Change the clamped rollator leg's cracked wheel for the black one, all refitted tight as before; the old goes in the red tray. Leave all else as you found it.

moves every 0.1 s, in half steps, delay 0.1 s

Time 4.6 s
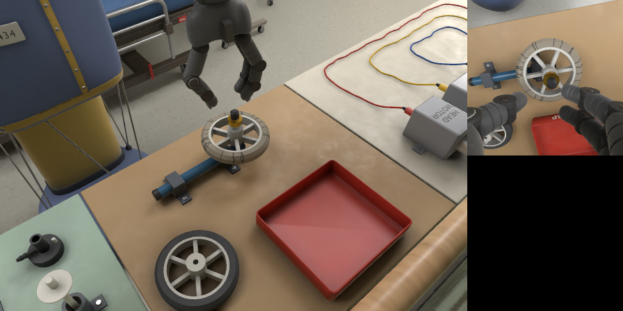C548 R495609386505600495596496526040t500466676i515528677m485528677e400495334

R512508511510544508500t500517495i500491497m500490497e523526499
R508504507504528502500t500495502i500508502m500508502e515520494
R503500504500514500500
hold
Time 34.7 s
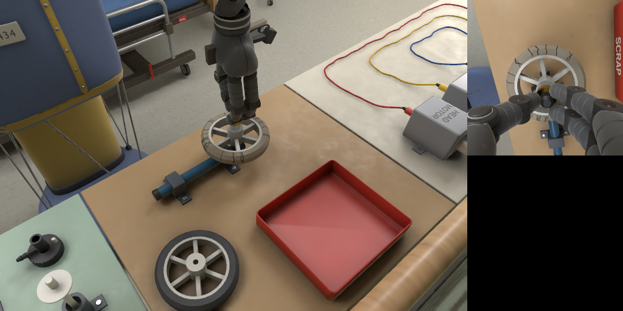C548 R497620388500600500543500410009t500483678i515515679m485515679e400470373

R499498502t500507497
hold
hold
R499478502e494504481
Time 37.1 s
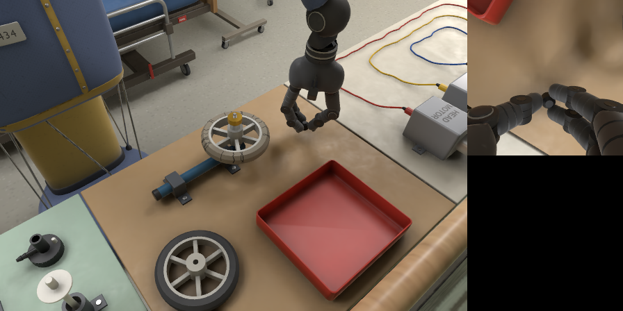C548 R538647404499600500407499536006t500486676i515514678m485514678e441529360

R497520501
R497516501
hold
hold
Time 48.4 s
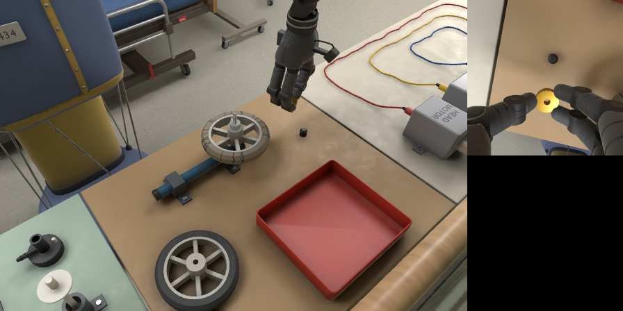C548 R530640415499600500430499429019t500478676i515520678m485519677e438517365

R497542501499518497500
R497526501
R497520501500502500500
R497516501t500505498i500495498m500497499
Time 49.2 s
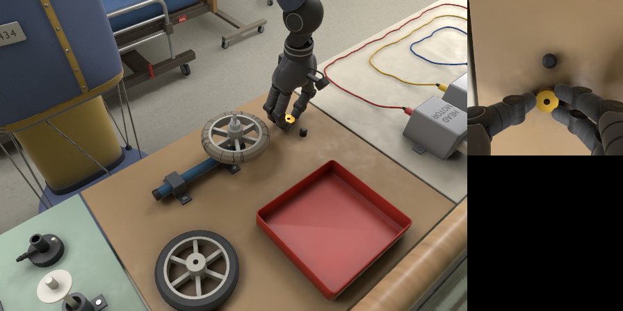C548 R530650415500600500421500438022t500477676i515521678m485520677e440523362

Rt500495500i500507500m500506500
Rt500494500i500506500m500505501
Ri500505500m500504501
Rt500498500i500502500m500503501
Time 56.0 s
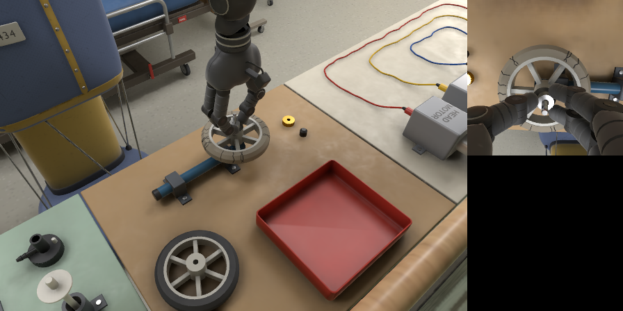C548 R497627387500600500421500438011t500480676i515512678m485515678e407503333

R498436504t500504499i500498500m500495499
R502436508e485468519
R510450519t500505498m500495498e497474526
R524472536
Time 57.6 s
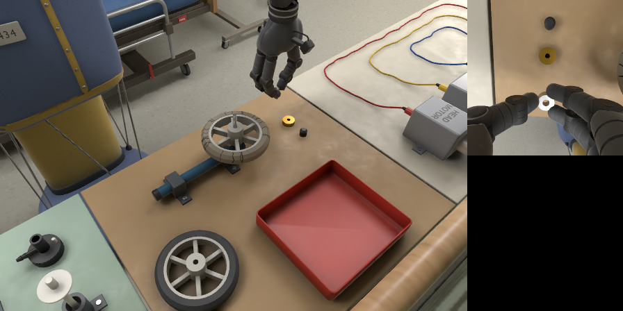C548 R522640426499600500421499438010t500481676i515511678m485515678e437517365

R496540498
R497526501t500505498i500498499m500494498
R497522501
R497516501t500503499i500499500m500497499
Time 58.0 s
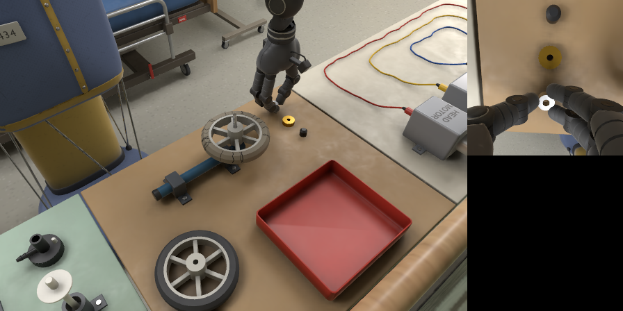C548 R521649426500600500421500438010t500481676i515511678m485515678e439521364

R498506499t500501500i500499500m500499500
Rt500499500i500501500m500501500
Rt500498500i500503500m500503500
Rt500496500i500504500m500504500
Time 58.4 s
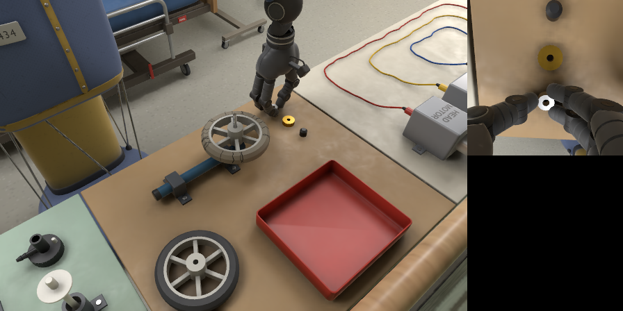C548 R521650426500600500421500438012t500479677i515512678m485516679e440522363

Rt500493500i500511500m500509500
Rt500491500i500513500m500510500
Rt500492500i500509500m500509500
hold
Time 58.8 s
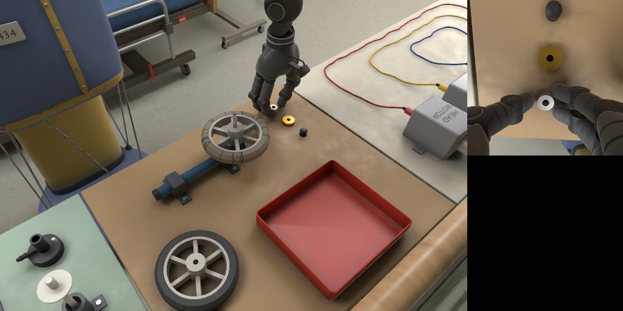C548 R521650426500600500421500438030t500471677i515522678m485525678e440522363

Rt500502500m500502500
Ri500499499m500498499
Rt500506499i500496499m500495499
Rt500507498i500494499m500492499
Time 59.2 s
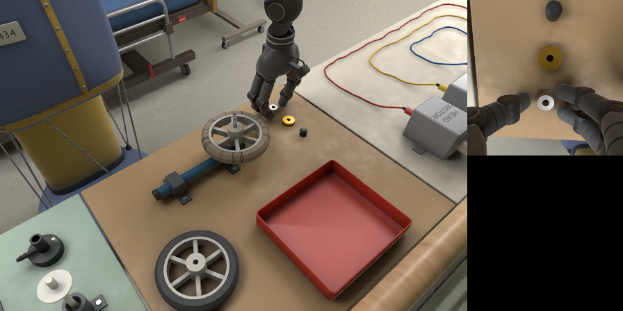C548 R521650426500600500421500438031t500472676i515524678m485526678e440522363

Rt500506498i500495499m500493499
Rt500499501i500504501m500502501
Rm500504501
Ri500505501
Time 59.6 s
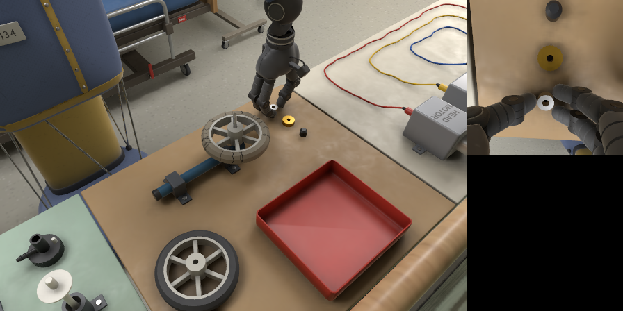C548 R521650426500600500421500438024t500476676i515521677m485522678e440522363

hold
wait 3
R496498498
hold
hold
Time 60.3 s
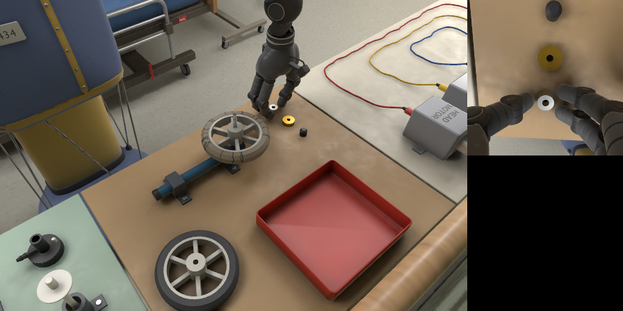C548 R521650425500600500421500438028t500474677i515525678m485524678e439522363

hold
R500482500t500491500i500508500m500508500
R499460502t500488500i500509500m500509500
R497432501499496497500t500492500
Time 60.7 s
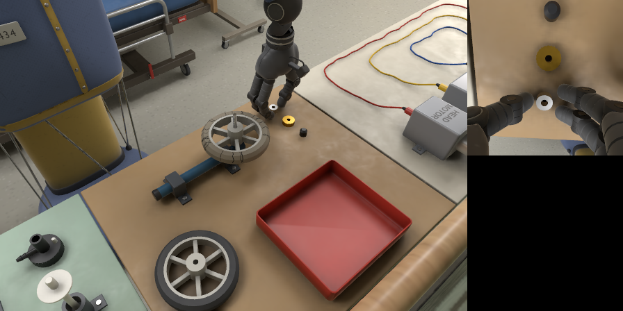C548 R521648425500600500421500438037t500469677i515528678m485528678e438520363

R496414500499488493500t500498500
R491398495498478483500
R482396490496468477500m500501500
R468402476495460472500
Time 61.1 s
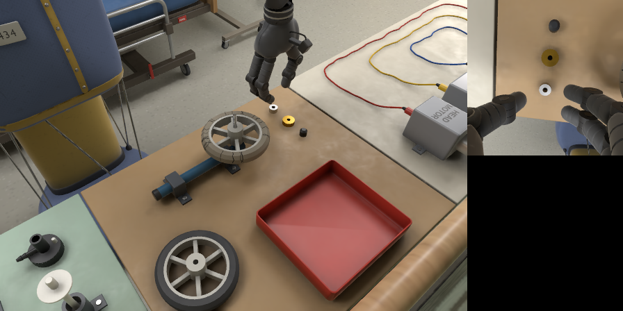C548 R521630425508600499429505430046t500464677i515533678m485533678e428506360

R452416462493456471500
R437434445491458470500e390436422
R427454437488460473500
R422474430487464474500
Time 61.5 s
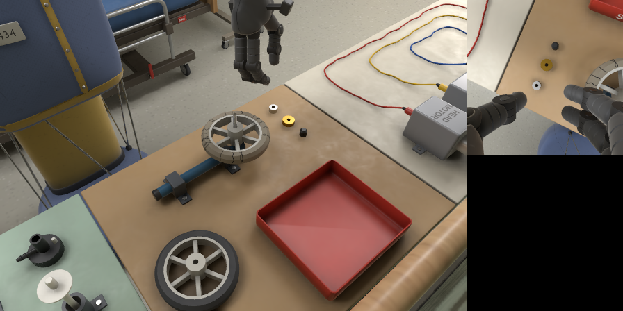C548 R511614415529596499456513411046t500465677i515533678m485533678e406491345

R419488428487468477500
R420494426486470479500
R422494430485470478500e393496421
R432500437486474481500e405504432
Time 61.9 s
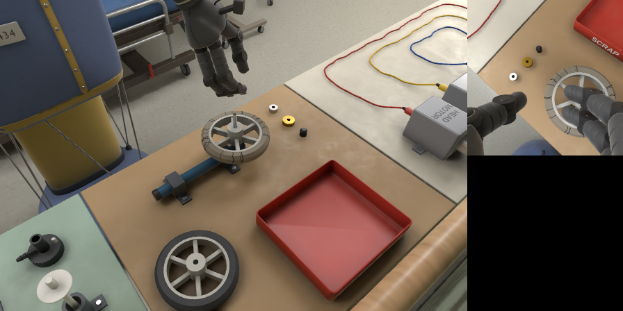C548 R494611400546589498480509402046t500465677i515533678m485533678e383489327

R448510449486478483500e427516442
R477526462488484489500e466528454
R499540472492490493500e496536466
R516542488e517534477
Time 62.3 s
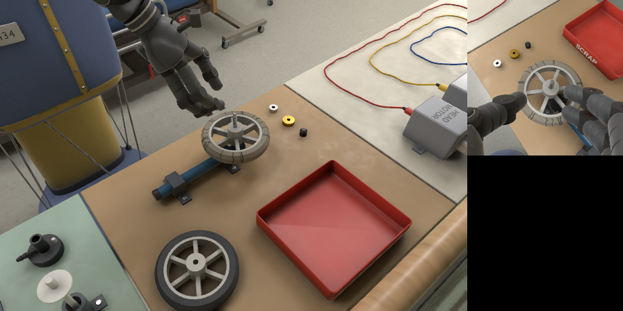C548 R486615389556583498496501400046t500465677i515533678m485534678e375493318

R518532496498498499500e523528487
R512516502e515516493
Re505508496
hold
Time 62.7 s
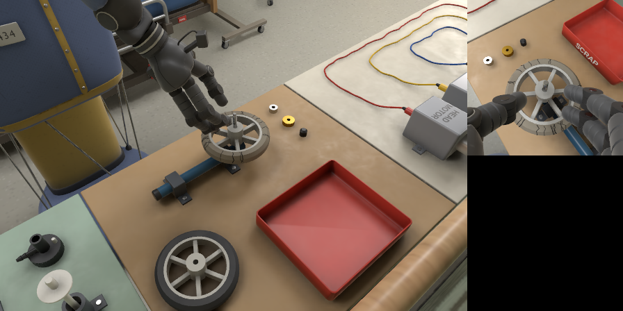C548 R489621388557582499497500400046t500465677i515533678m485534678e378496317

R499498502
hold
hold
R503498504
hold
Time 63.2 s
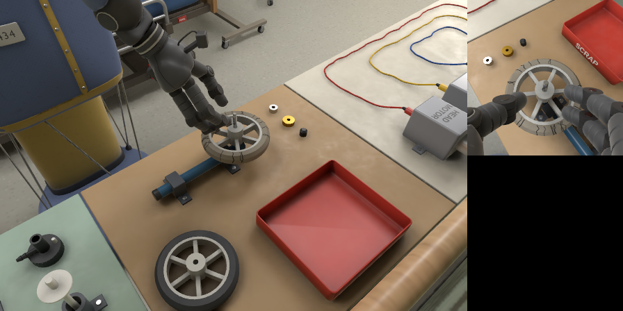C548 R489621388557582498497500400046t500465677i515533678m485534678e378496317

R503500504
hold
R501498503
hold
R505504503
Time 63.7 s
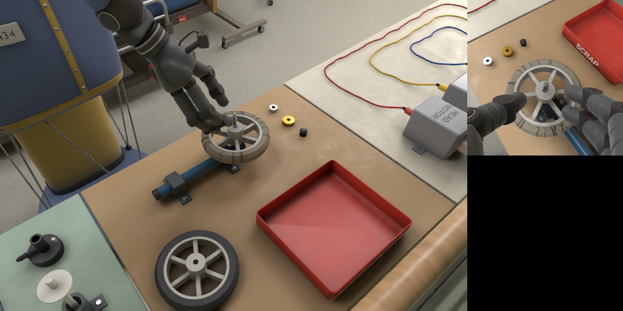C548 R489621388557582498497500400046t500465677i515533678m485534678e378497317

R512516502
R521528503500502500500
R528534504
R525534505500502500500e537522504
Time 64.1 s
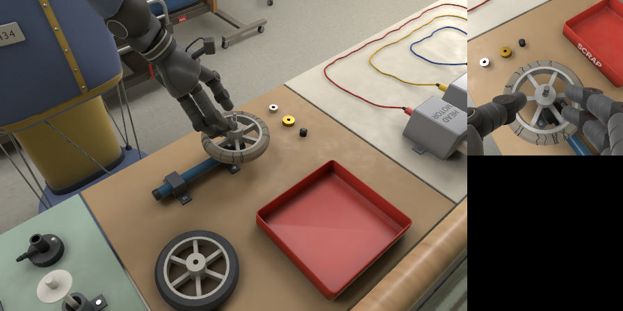C548 R493626388557582498496500400046t500465677i515533678m485534678e384500317

R517530502e528518504
R510522503e517518498
R503520504e513520493
R503514504e510516494
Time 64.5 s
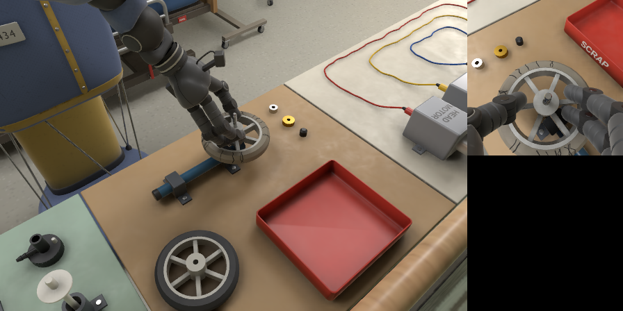C548 R496632388557582498496500400046t500465677i515533678m485534678e388503318

R501506503e505510496
Re502508496
Rt500504500i500496500m500496500
Rt500505500i500495500m500495500
Rt500505500i500495500m500495500
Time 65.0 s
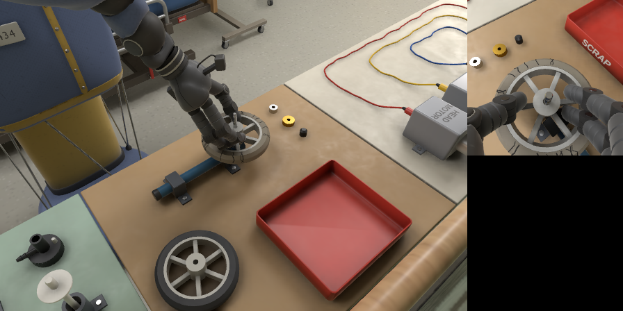C548 R496633388557582498496500400043t500467677i515532678m485532678e389504317

Rt500505500i500495500m500495500
Rt500505500i500495500m500495500
R501498503t500505500i500495500m500499500
Rt500505500i500495500
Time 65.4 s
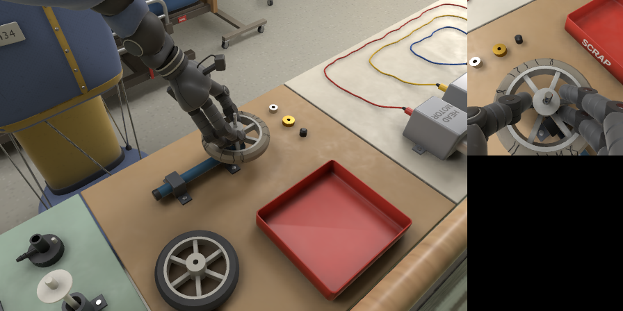C548 R496633388557582498496500400031t500473677i515525678m485528678e389504317

Rt500500499i500495500
Rt500503499i500498499m500496499
Rt500511496i500493497m500490497
Rt500518494i500488496m500485496
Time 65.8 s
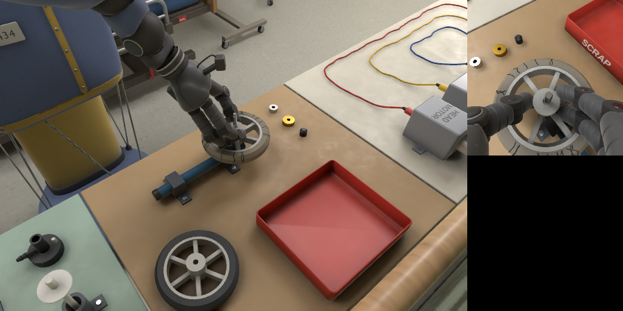C548 R496633388557582498496500400029t500474676i515523678m485528678e389504317

Rt500519493i500486495m500484495
hold
Ri500485495
hold
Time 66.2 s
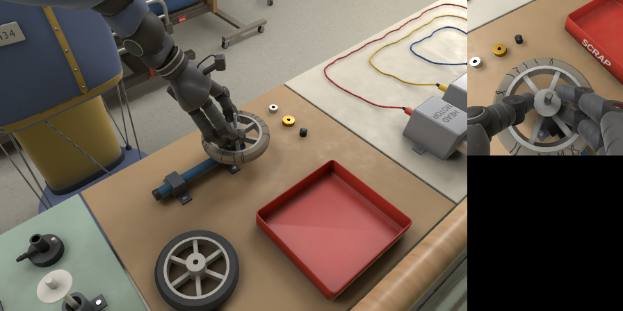C548 R496633388557582498496500400025t500477676i515523678m485526678e389504317

hold
R501480503
R501458503
R501434503
R501422503
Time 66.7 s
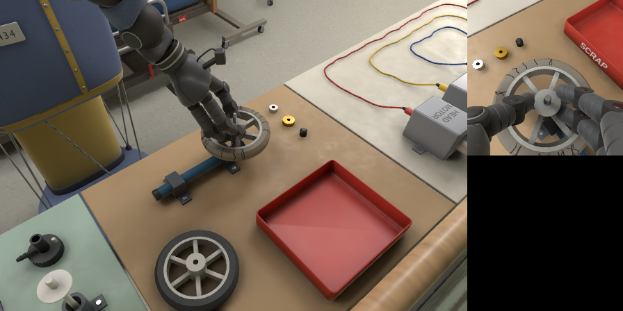C548 R496626388557582498496500400024t500477676i515523678m485525677e386500318

R501416503e458458511
R504418502
R508424498
R517440486500502500500
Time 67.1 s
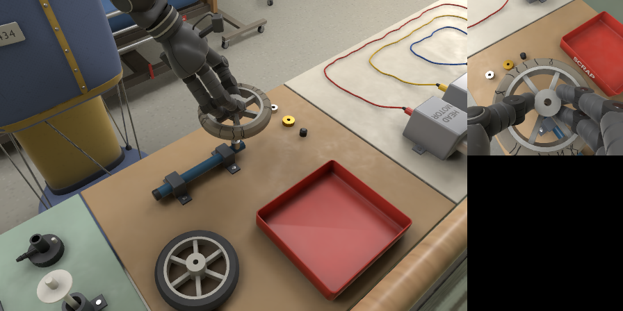C548 R496610388557582498496500400024t500477676i515523678m485524677e377492321

R533464468i500484494m500489496
R552486451498504499500e504516489
R568500435499504497500e515526485
R576504428501506498500e520530484
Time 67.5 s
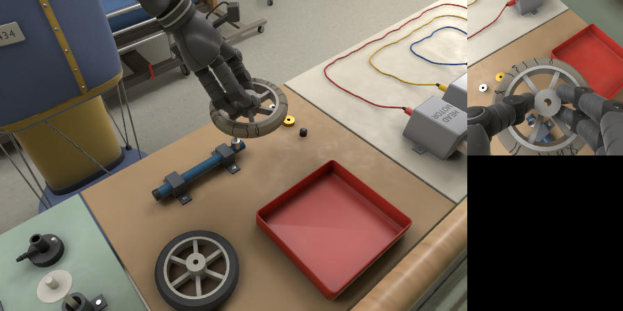C548 R506606378557582496493500400024t500477676i515523678m485524677e378493319

R577506421500506500500e525534484
R579506422498506499500e529536489
R579504422498506499500e530534491
R579504422499506497500e533534493
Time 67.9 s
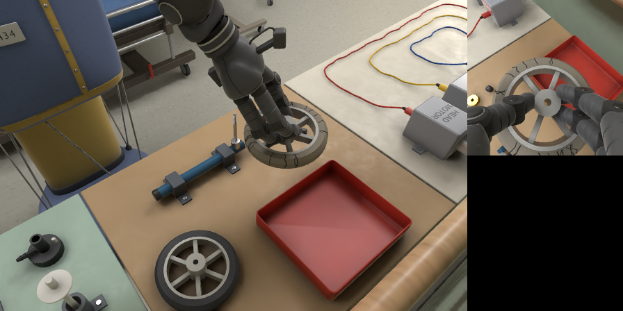C548 R523608361556582494489500401024t500477676i515523678m485524677e383500317

R579508422499506497500e537536495
R575518425498506499500e543542496
R569536433498506499500e548548496
R557558447498506499500e547554494
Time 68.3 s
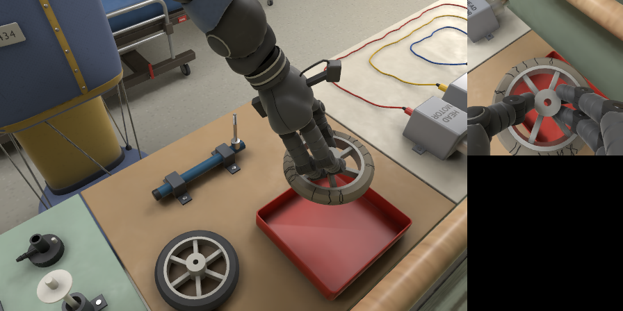C548 R539613345556583492486500401024t500477676i515523678m485524677e392508317

R538576464499506497500e542556491
R521584482499506497500e536558488
R507570495
R502548501498502499500
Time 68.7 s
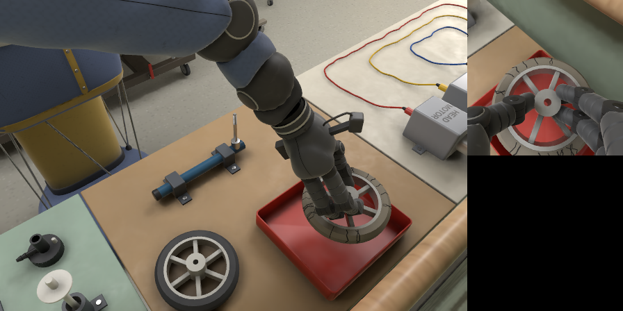C548 R545629339556582490482501402024t500477676i515523678m485524677e399518315

R499522502498502499500
R500506504
hold
hold
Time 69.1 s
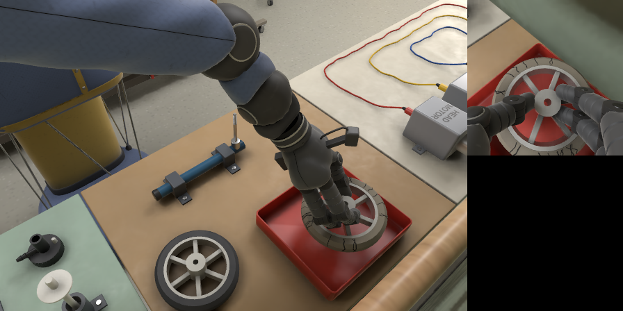C548 R545632339556582489481500402024t500477676i515523678m485524677e400520315

R493508505496500503500
R486518508494500506500
R487532511493500508500
R491538509493500508500
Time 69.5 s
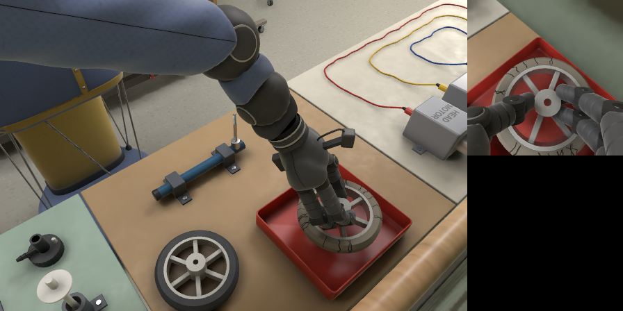C548 R543636340554583487481497402024t500477676i515523678m485524677e402520316

R494536506496500507500
R498526504497500505500m500489497
R499518502
R501514503t500513495i500487495m500492498
